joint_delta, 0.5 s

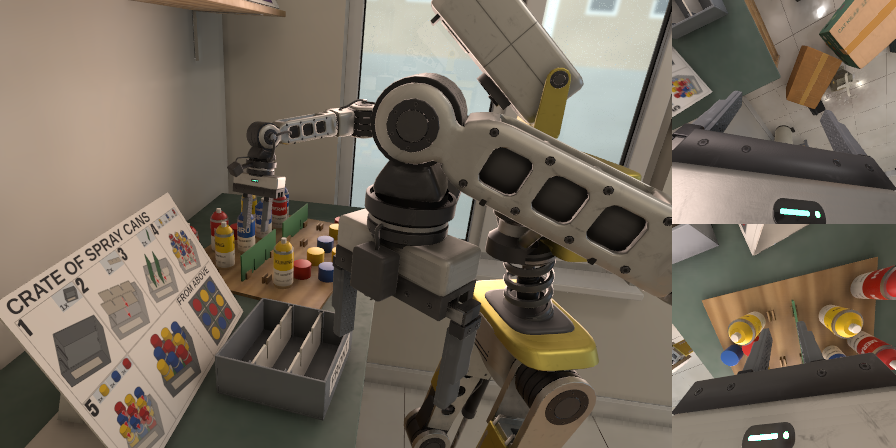R joints 95 53 -99 84 -80 76 -33, 521 -280 151, 9 18 -98, 89 -45 0, 36. L joints 120 74 -96 100 -78 111 -118, 386 394 308, 0 0 -100, -57 82 0, 110. Torso joints 468. Base. Camera 496 709 566, -15 -91 -38, -99 14 6

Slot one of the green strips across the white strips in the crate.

R497509506457507514451500 B500500500
